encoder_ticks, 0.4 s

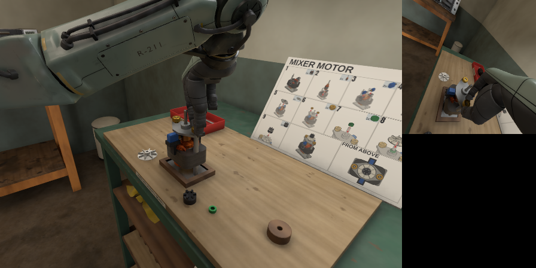R joints 4 32 79 39 -107 -77, 649 83 157, 0 0 -100, 7 100 0, 7, tips 19 37 148, 21 74 151, 8 52 89, -14 48 80. Torso joints 726. Camera 524 -346 350, 27 86 -43, 96 -29 2
2095,2415,2949,2493,832,1175,7,19,37,148,21,74,151,8,52,89,-14,48,80,726

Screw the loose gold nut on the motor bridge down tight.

2097,2376,3017,2474,878,1285,0,20,45,146,23,63,148,8,52,87,-13,48,77,726
